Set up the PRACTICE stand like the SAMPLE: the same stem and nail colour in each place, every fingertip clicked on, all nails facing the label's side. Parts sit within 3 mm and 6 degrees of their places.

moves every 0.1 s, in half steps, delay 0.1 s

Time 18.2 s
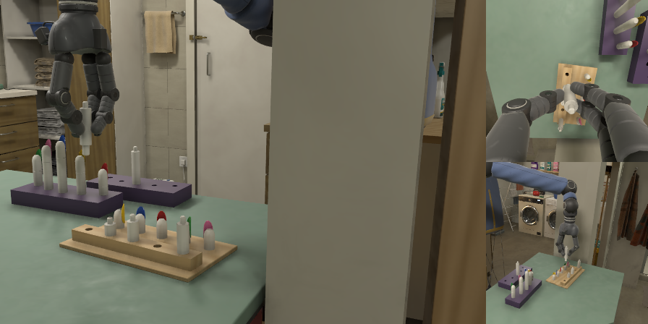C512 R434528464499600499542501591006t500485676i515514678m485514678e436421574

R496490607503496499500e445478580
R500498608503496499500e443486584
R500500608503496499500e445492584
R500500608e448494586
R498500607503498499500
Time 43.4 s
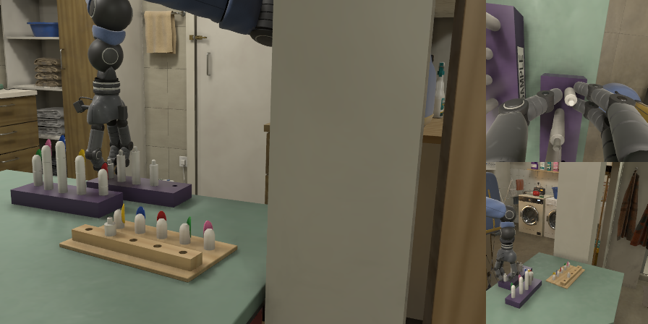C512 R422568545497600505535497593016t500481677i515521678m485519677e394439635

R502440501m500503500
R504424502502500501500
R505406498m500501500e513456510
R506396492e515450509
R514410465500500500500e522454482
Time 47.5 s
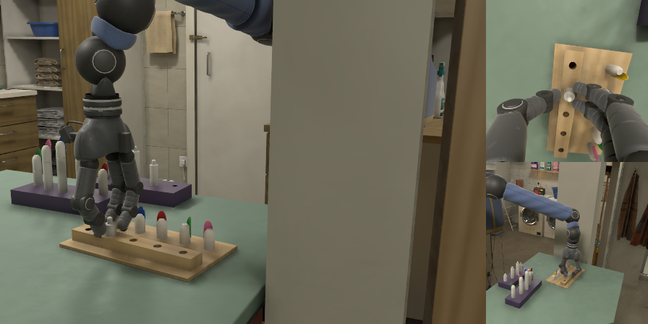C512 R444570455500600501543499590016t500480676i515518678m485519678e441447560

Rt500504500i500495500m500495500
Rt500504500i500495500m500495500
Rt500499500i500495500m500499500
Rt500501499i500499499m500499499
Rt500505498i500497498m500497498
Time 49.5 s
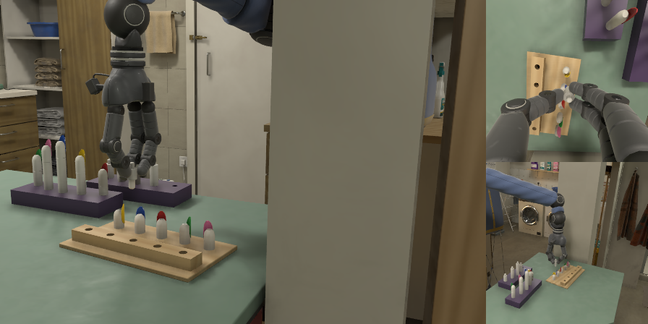C512 R450551479499600499540501591006t500484676i515512677m485514678e426432579

R529500607503496499500m500494498
R528500604503496499500
R527500603
R527500603503496499500e464500558
R527502601e469496556
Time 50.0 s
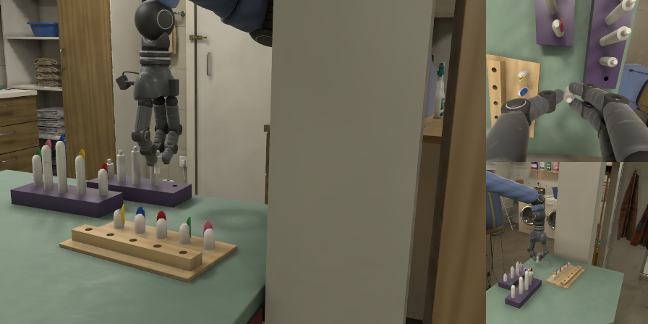C512 R457551508499600499537501593006t500484676i515512677m485514678e413428598

R526508599503496499500
R522528579
R516546554
R510546527
R503534508
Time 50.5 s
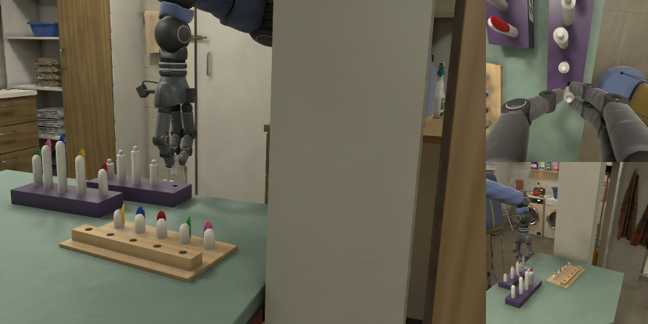C512 R462557528499600500535501594006t500484676i515512677m485514678e406430610

R504518502
hold
hold
hold
hold
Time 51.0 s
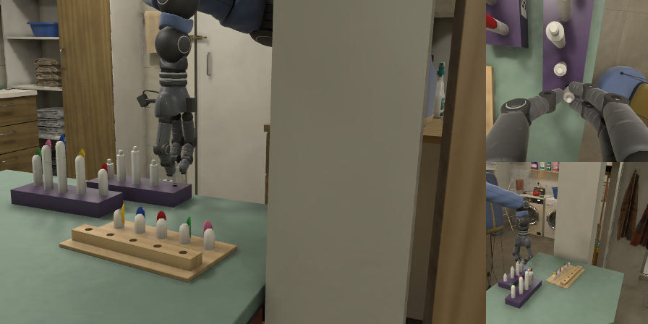C512 R463562529499600501535500594006t500484676i515512677m485514678e405434609

hold
R503498499
R504496497
hold
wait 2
R502500501
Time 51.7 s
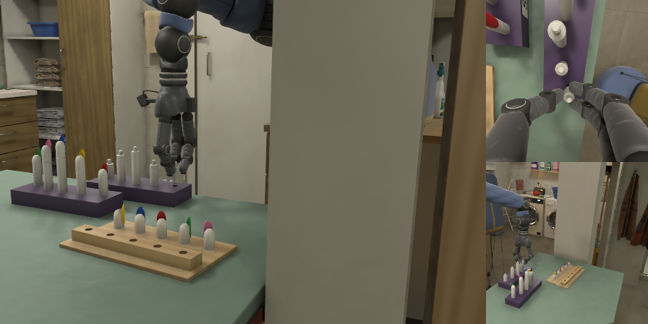C512 R463562529499600501535500594006t500484676i515512677m485514678e405434609

R504504502
R504514502e500508496
R502520501
R502522501
R504520502
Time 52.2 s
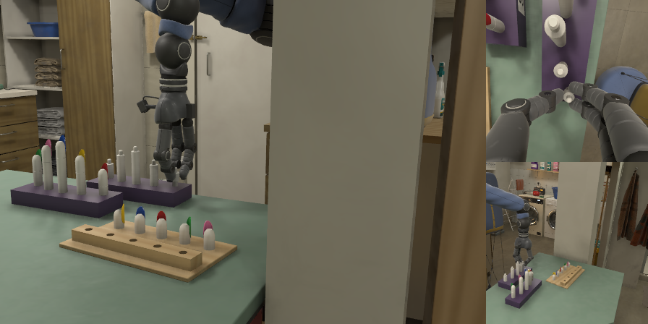C512 R463565529499600501535500594006t500484676i515512677m485514678e405435608

R504512502
hold
hold
Rt500503499i500498500m500497499
R503496499t500501500i500500501m500499500
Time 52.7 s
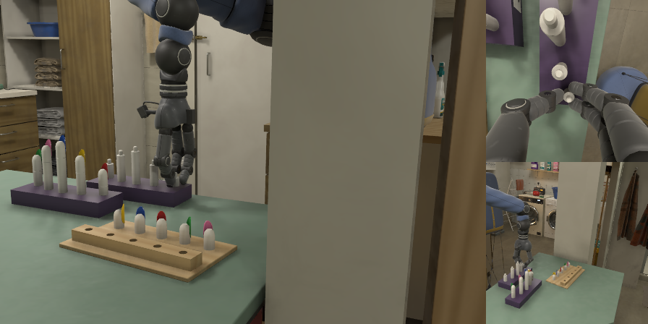C512 R463568529499600501535500594006t500484676i515512677m485514678e405437607

Rt500498500i500502500m500502500
Rt500497500i500503500m500503500
Rt500496500i500504500m500503500
Ri500503500
Rt500501500
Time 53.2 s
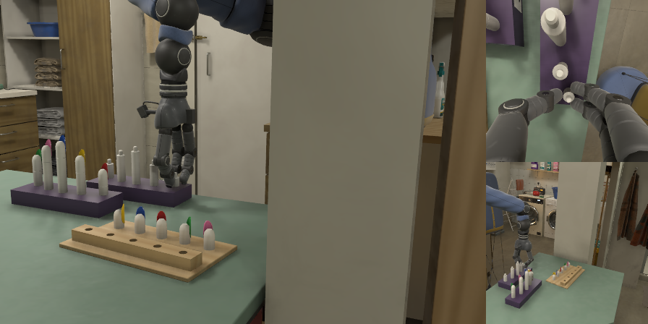C512 R463568529499600501535500594014t500480676i515516678m485517678e405437607

R504486502t500496500i500507500m500506500
R504468502t500495500
R503456488
R503452470502498501500
R505462443502496501500i500501500e529476463
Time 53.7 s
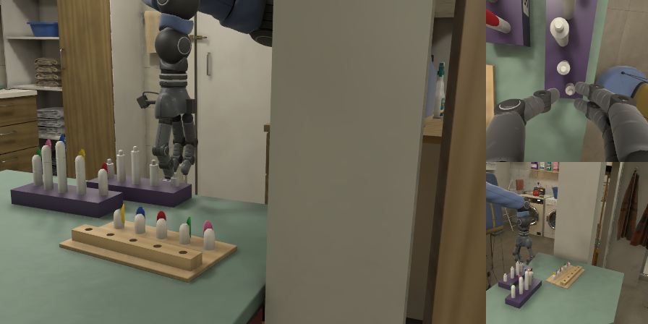C512 R463563528499600500535500594024t500476676i515522678m485523678e405434608

R508482413500494500500
R507494397500494500500
R506498394499494502500
R506496394497494501500
R507496395497494501500e551508429
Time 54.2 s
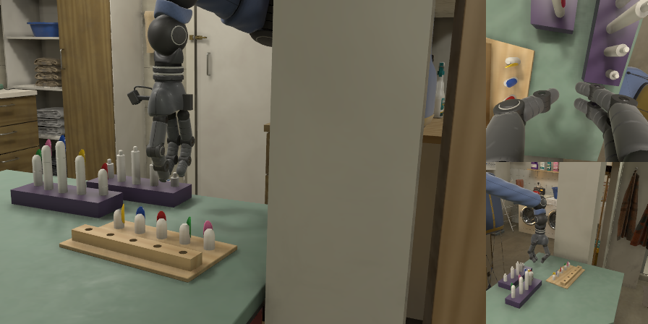C512 R464558501499600502530499596026t500475676i515523678m485523678e416432592

R507498397497492501500e556508427
R507498395497492501500e558514428
R507504401497494501500
R504512411497496501500
R504518435497496501500
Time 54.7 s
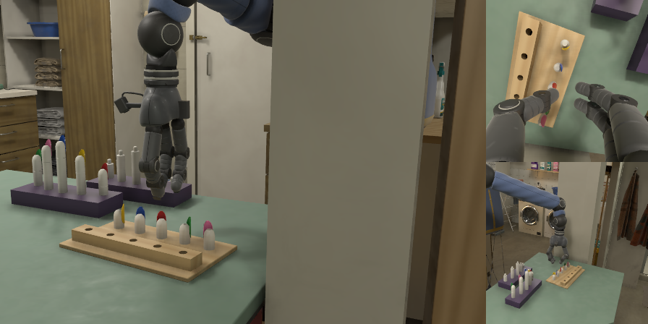C512 R465559473500600501524499597026t500475676i515523678m485523678e432434572

R504522464
R501516487
R501506498
hold
R502498501
